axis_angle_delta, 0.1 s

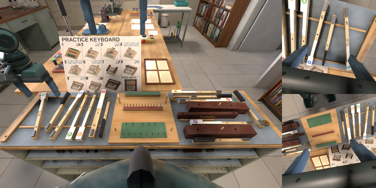R 413 55 400, 0 0 -100, 0 100 0, 103. L 450 390 153, -1 0 -100, 0 100 0, 104. Base. Head 0 45. Camera 111 0 487, 71 0 -70, 0 -100 0

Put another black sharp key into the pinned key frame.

right position: 0.1 -2.1 0.2; rotation: 0.74 -0.53 -0.40 0.1; gripper: 6.8
left position: 0.1 -0.1 -0.4; rotation: -0.73 0.05 0.68 0.1; gripper: 6.9
base: 0.0 0.0 0.0
head: 0.1 0.0
